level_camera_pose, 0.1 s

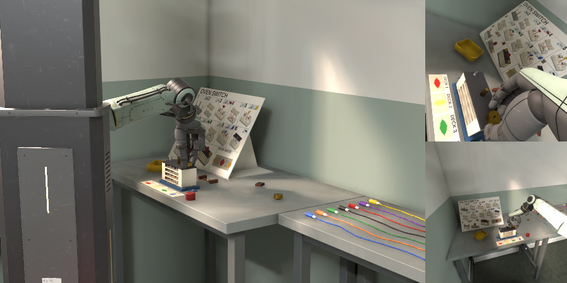R -82 452 2057, 0 100 0, 27 0 96, 26, tips 19 33 148, 30 80 150, 8 78 150, -14 48 79. Base. Camera 545, 0 19 98, 100 0 0
R479613764500600500527500596026t500500500i500500500m500500500r500500500 B500500500

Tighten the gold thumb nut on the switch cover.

R479613764500600500528500596020t500503500i500497500m500495500
